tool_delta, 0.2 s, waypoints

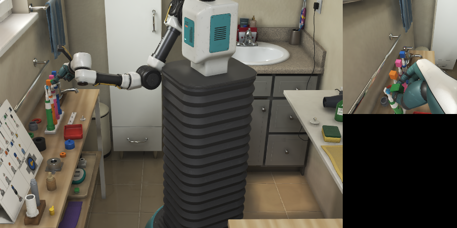R -520 777 1904, -72 70 -1, -1 1 100, 5, tips 15 31 124, 16 59 125, 7 45 63, -11 43 56, -22 42 51. Base. Camera 1040, 0 44 90, 100 0 0

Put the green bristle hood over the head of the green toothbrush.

R502500499508496491495t501513496i502488496m500500500r500500500l501499501 B500500500
